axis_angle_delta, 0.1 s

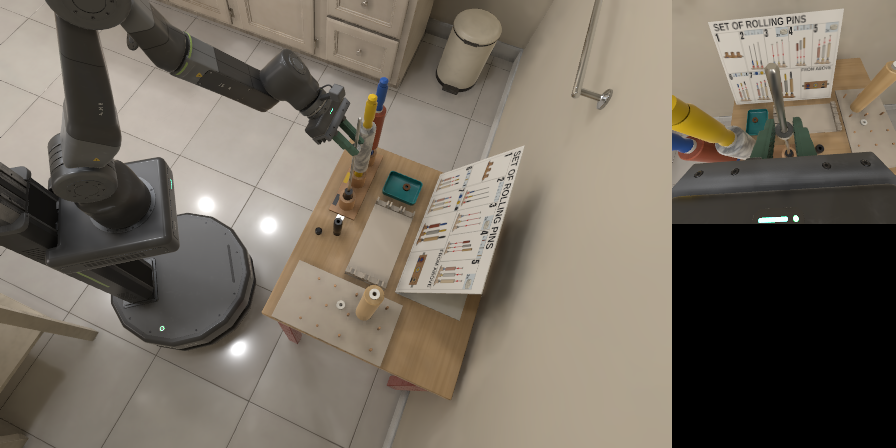R 651 -56 324, 60 -45 -67, -60 -80 0, 23. Base. Camera 454 -541 1092, 13 36 -92, 97 -24 4

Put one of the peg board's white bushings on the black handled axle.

position: 0.0 0.0 -5.5; rotation: 0.81 -0.18 0.56 0.3; gripper: 0.0
base: 0.0 0.0 0.0
